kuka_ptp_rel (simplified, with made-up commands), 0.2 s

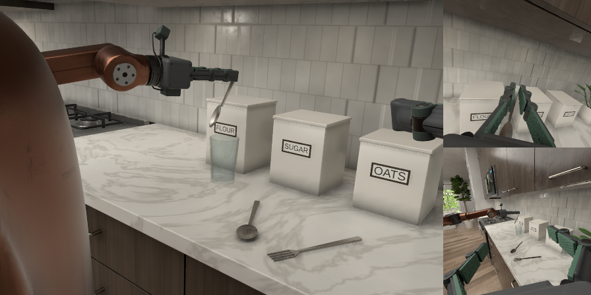R joints 27 31 31 142 92 -80 164, 504 -206 313, 52 85 -7, 84 -50 21, 138. L joints 56 71 -39 82 -111 13 10, 840 332 270, 95 -29 -6, -30 -95 -5, 11. Torso joints 367. Camera 91 -266 352, 75 61 -26, 64 -77 4

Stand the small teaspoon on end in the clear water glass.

R: PTP_REL {A1 0.05, A2 0.06, A3 0.09, A4 0.03, A5 0.08, A6 -0.01, A7 0.08}
L: PTP_REL {A1 -7.04, A2 -7.97, A3 12.40, A4 2.26, A5 -17.91, A6 0.78, A7 8.33}
L: GRIP(0.2)
